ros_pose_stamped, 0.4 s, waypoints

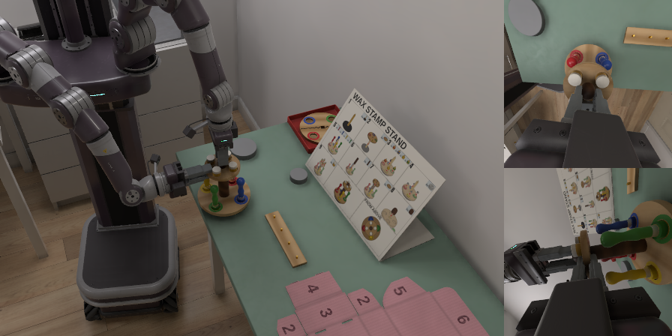R 338 367 148, -25 97 0, -1 0 -100, 11. L 325 409 186, 0 0 -100, 99 15 0, 23. Base. Camera 1444 370 1279, -70 8 -71, 11 99 0
right_pose: {position: {x: 0.3379, y: 0.3671, z: 0.1479}, orientation: {x: -0.700, y: -0.086, z: 0.093, w: 0.702}}
right_gripper: {position: 0.0109}
left_pose: {position: {x: 0.3254, y: 0.4089, z: 0.1855}, orientation: {x: -0.651, y: -0.759, z: 0.001, w: 0.001}}
left_gripper: {position: 0.0234}
base: {forward: 0.0000, left: 0.0000, turn_left: 0.000}

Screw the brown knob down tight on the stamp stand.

right_pose: {position: {x: 0.3386, y: 0.3673, z: 0.1477}, orientation: {x: -0.700, y: -0.091, z: 0.096, w: 0.702}}
right_gripper: {position: 0.0000}
left_pose: {position: {x: 0.3252, y: 0.4089, z: 0.1854}, orientation: {x: -0.921, y: -0.391, z: -0.001, w: 0.001}}
left_gripper: {position: 0.0000}
base: {forward: -0.0003, left: 0.0000, turn_left: 0.000}
